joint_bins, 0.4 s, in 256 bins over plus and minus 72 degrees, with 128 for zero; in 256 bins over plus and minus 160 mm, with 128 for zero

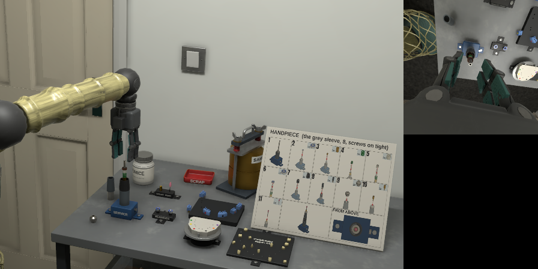R joints 140 48 60 112 -57 -89 -3, 626 -216 222, 0 0 -100, 84 -54 0, 43. Torso joints 510. Base. Camera 562 -1902 896, 17 93 -34, 99 -16 5

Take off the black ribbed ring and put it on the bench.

124 129 126 132 123 133 130 98 128 128 128 128
